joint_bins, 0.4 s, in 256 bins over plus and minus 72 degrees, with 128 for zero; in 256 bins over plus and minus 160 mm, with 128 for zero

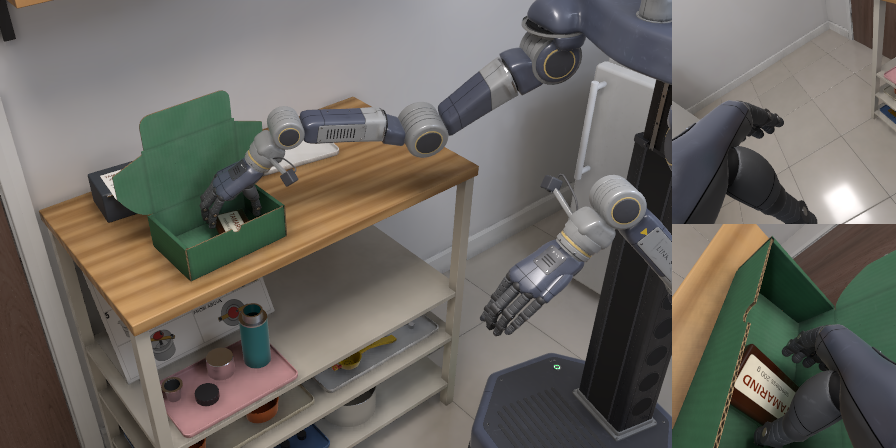R joints 15 63 -13 35 5 -57 -11, 743 -351 48, 2 -24 -97, 100 1 2, 85, tips 15 -3 125, 21 97 126, 4 97 126, -12 98 121, -28 97 106. L joints 65 38 -60 128 36 -98 36, 429 221 136, 7 -22 -97, -99 -15 -3, 96, tips 15 12 123, 21 -106 124, 4 -106 125, -13 -107 122, -28 -104 102. Torso joints 577. Base. Camera 1066 1001 994, -31 -75 -58, -92 40 -2

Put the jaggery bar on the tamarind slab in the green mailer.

133 118 128 167 127 104 127 255 128 124 127 128 131 127 128 132 128 128 131 128 128 130 127 128 128 128 128 128 128 128 255 128 128 128 128 128 128 128 128 128 128 128 128 128 128 128 128 128 128 128
